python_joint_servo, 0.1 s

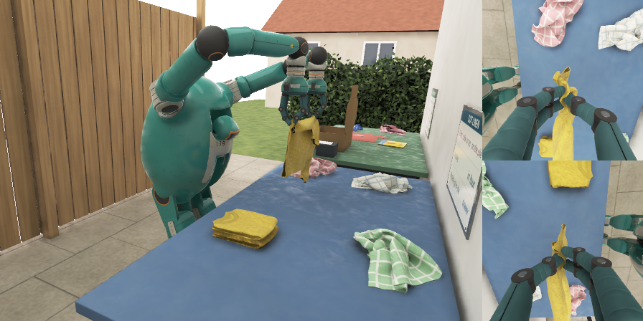R joints 126 53 -92 91 121 -88 -120, 457 -97 1140, 1 1 -100, -100 0 -1, 0, tips 0 -7 146, 12 6 147, -12 6 147. L joints 115 63 -80 95 -68 96 57, 461 174 1134, 2 2 -100, 100 -1 2, 0, tips 0 9 146, 12 -3 148, -12 -3 146. Torso joints 478. Base. Camera 794 -1176 1290, -42 87 -26, 89 45 4
right.servo_j([2.205, 0.933, -1.613, 1.585, 2.108, -1.536, -2.091])
right.gripper.move(0.000)
right.move_thumb(0.000, -0.007, 0.146)
right.move_index(0.012, 0.006, 0.147)
right.move_middle(-0.012, 0.006, 0.147)
left.servo_j([2.012, 1.104, -1.399, 1.663, -1.182, 1.677, 0.993])
left.gripper.move(0.000)
left.move_thumb(0.000, 0.009, 0.146)
left.move_index(0.012, -0.003, 0.148)
left.move_middle(-0.012, -0.003, 0.146)
torso.move(0.478)
base.move(0.000, 0.000, 0.000)

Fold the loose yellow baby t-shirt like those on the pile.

right.servo_j([2.228, 0.935, -1.601, 1.568, 2.128, -1.572, -2.094])
right.move_thumb(0.000, 0.019, 0.131)
right.move_index(0.012, -0.014, 0.136)
right.move_middle(-0.012, -0.014, 0.136)
left.servo_j([2.041, 1.102, -1.387, 1.640, -1.159, 1.715, 0.989])
left.move_thumb(0.000, -0.016, 0.132)
left.move_index(0.012, 0.018, 0.136)
left.move_middle(-0.012, 0.015, 0.136)
